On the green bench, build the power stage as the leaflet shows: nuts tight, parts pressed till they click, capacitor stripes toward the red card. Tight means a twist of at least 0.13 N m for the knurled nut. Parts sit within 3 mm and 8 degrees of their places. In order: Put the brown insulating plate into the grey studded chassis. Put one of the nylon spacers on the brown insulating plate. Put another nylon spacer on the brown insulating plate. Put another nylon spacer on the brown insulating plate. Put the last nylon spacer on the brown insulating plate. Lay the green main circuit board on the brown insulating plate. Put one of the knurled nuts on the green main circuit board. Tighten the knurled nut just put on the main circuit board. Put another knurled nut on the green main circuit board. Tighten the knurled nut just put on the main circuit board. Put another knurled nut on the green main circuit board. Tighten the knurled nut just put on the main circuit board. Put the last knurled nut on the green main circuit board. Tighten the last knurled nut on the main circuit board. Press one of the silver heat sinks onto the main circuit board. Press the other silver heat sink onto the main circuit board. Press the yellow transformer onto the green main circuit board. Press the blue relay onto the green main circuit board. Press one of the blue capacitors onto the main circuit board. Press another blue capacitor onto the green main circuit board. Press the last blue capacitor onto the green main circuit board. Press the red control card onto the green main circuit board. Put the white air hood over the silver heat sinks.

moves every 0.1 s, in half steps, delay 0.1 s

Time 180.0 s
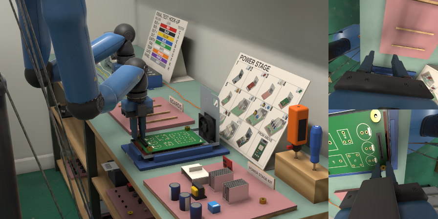C519 R474666650500600500406500467017e444610576 L463647695500600500593500536050e395611659

hold
hold
hold
R500498500500544500500
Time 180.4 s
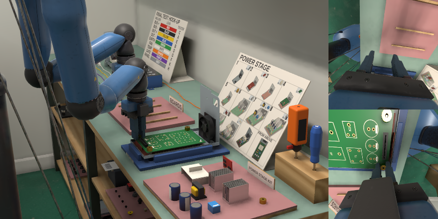C519 R474666650500600500418500443016e444610576 L463647695500600500593500536050e395611659

R500496500500580500500
R498496499500558500500
R498496499500522500500
hold
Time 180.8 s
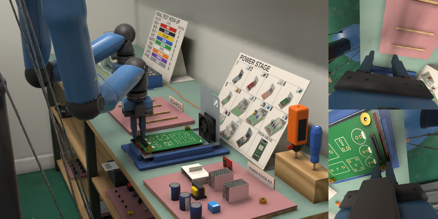C519 R474666650500600500402500479017e444610576 L463647695500600500593500536050e395611659

hold
R500498500500500500510
R500498500500500500506
hold
hold
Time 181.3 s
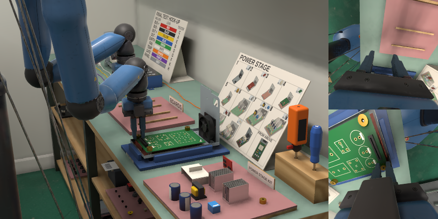C519 R474666650500600500402500479020e444610576 L463647695500600500593500536050e395611659

R500498500
R500486500
R502474497
R513468483500496500500
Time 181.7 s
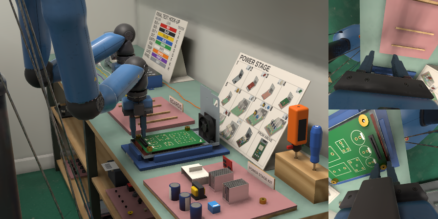C519 R474664650500600500402500480023e444610576 L463647695500600500593500536050e395611659

R529468462500494500500
R551476441500492500500
R568488421498488499508
R576496414498486499500
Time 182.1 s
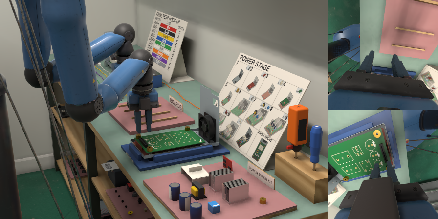C519 R482658640500600500403500474023e443610570 L463647695500600500593500536050e395611659

R577500413500484500500
R577500410500484500500
R577500410498482499500
R578500411498482499500
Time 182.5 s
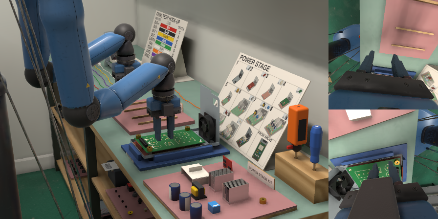C519 R499658620499600501407500463031e443611565 L463647695500600500593500536050e395611659

R578500411498482499500
R578500411498480499500
R578500411498480499500
R578500411498480499500
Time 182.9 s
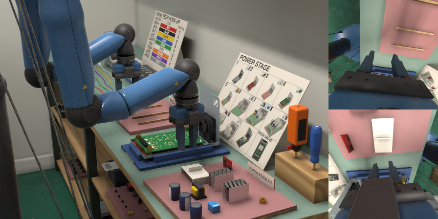C519 R514658603499600501413500451031e445611565 L463647695500600500593500536050e395611659

R579500410498480499500
R579500410498480499500
R579500410498482499500
R579500410498482499500
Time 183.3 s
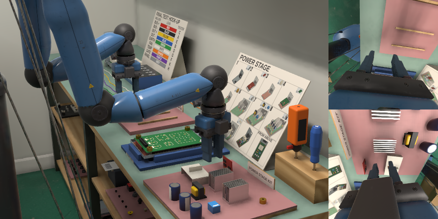C519 R534658581499600501422500437031e458609564 L463647695500600500593500536050e395611659

R578500411498482499500
R578498411498484499500
R577502413498486499500
R562524429498486499500
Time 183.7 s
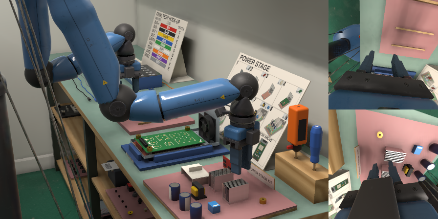C519 R549658563499600501430500429031e469605561 L463647695500600500593500536050e395611659

R547548448498488499500
R526554472498492499500
R509546492500494497500
R500526500
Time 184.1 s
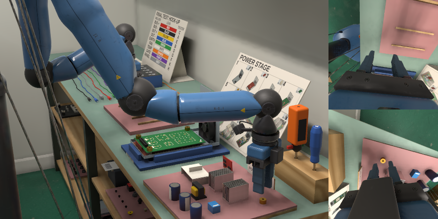C519 R559668551499600500437500423031e480601557 L463647695500600500593500536050e395611659

R499506502
hold
hold
R502518501
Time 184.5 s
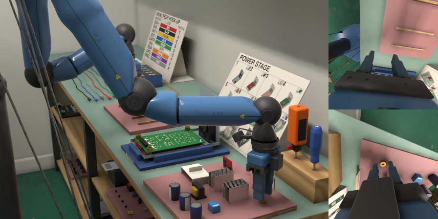C519 R559669551500600500437500422031e480601557 L463647695500600500593500536050e395611659

R503530500499500502478
R503520500
hold
hold
